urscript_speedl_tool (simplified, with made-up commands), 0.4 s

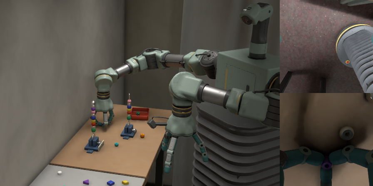R -153 844 1876, 0 100 0, 97 0 -24, 11, tips 0 -13 130, 13 6 131, -12 6 131. L 139 642 1202, 0 100 0, -51 0 86, 142, tips 0 82 147, 71 -41 147, -71 -41 147. Base. Camera 844, 1 34 94, 100 -2 0

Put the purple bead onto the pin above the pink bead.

right: speedl(in_tool([-0.001, 0.000, -0.107, 0.00, 0.00, 0.00]), a=5)
right: rq_move(255)
right: set_thumb([0.000, 0.000, 0.000])
right: set_index([-0.002, 0.000, 0.000])
right: set_middle([0.000, 0.000, 0.000])
left: speedl(in_tool([0.000, 0.000, 0.000, 0.00, 0.00, 0.00]), a=5)
left: rq_move(0)
left: set_thumb([0.000, 0.000, 0.000])
left: set_index([0.000, 0.000, 0.000])
left: set_middle([0.000, 0.000, 0.000])
set_base([0.000, 0.000, 0.000])
